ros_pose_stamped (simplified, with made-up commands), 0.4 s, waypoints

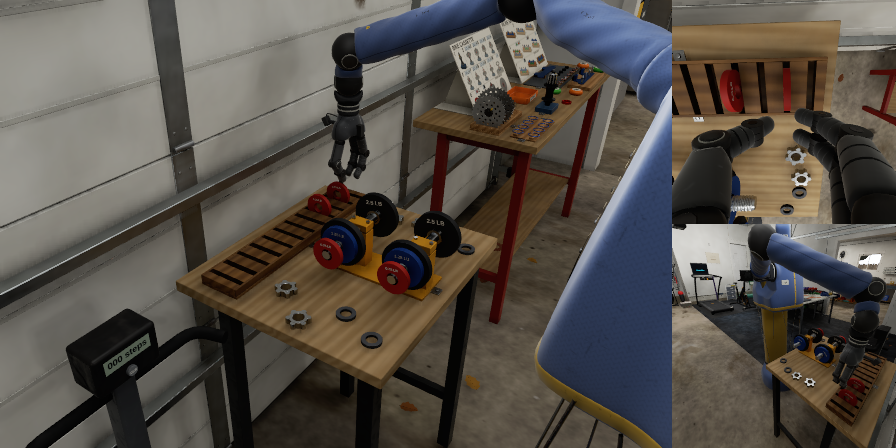R 955 -287 126, -2 0 -100, 10 -99 -1, 25, tips 0 -24 177, 15 23 178, -15 23 178. Base. Camera -74 807 831, 61 -62 -50, -71 -70 1
pose: {position: {x: 0.9547, y: -0.2873, z: 0.1264}, orientation: {x: -0.999, y: -0.050, z: 0.008, w: 0.003}}
gripper: {position: 0.0251}
thumb: {thumb_x: 0.0000, thumb_y: -0.0244, thumb_z: 0.1765}
index: {index_x: 0.0152, index_y: 0.0230, index_z: 0.1783}
middle: {middle_x: -0.0152, middle_y: 0.0234, middle_z: 0.1782}
base: {forward: 0.0000, left: 0.0000, turn_left: 0.000}

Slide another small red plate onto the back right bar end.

pose: {position: {x: 0.9902, y: -0.2862, z: 0.1130}, orientation: {x: -0.996, y: -0.090, z: 0.000, w: -0.001}}
gripper: {position: 0.0253}
thumb: {thumb_x: 0.0000, thumb_y: -0.0247, thumb_z: 0.1766}
index: {index_x: 0.0152, index_y: 0.0231, index_z: 0.1786}
middle: {middle_x: -0.0152, middle_y: 0.0233, middle_z: 0.1782}
